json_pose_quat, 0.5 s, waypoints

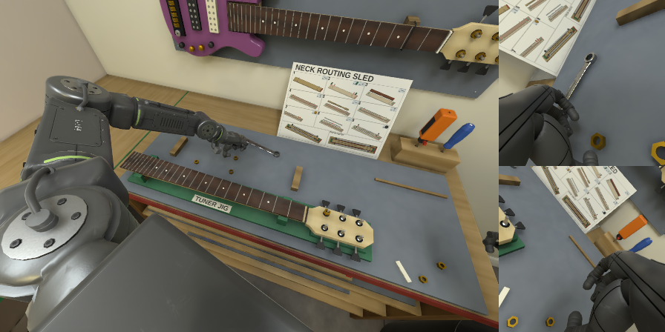R 461 -318 183, 0 0 -100, 88 48 0, 18, tips 14 18 90, 14 61 91, 5 36 62, -8 34 55, -18 33 50. L 511 367 38, 0 0 -100, -90 45 0, 26, tips 13 -13 91, 13 -66 92, 5 -37 62, -8 -34 55, -18 -33 50. Base. Head 33 52. Camera 116 41 617, 51 34 -79, 55 -84 0
{"right": {"position": [0.461, -0.318, 0.183], "rotation": [0.001, -0.510, -0.860, -0.001], "gripper": 0.018, "thumb": [0.014, 0.018, 0.090], "index": [0.014, 0.061, 0.091], "middle": [0.005, 0.036, 0.062], "ring": [-0.008, 0.034, 0.055], "little": [-0.018, 0.033, 0.050]}, "left": {"position": [0.511, 0.367, 0.038], "rotation": [0.000, -0.527, 0.850, -0.002], "gripper": 0.026, "thumb": [0.013, -0.013, 0.091], "index": [0.013, -0.066, 0.092], "middle": [0.005, -0.037, 0.062], "ring": [-0.008, -0.034, 0.055], "little": [-0.018, -0.033, 0.050]}, "base": [0.000, 0.000, 0.000], "head": [0.583, 0.909]}

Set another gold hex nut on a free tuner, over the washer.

{"right": {"rotation": [0.001, -0.510, -0.860, -0.002], "gripper": 0.019, "little": [-0.018, 0.033, 0.049]}, "left": {"position": [0.511, 0.366, 0.011], "rotation": [0.000, -0.534, 0.845, 0.003], "gripper": 0.017, "thumb": [0.014, -0.018, 0.091], "index": [0.014, -0.056, 0.092], "little": [-0.017, -0.033, 0.050]}}
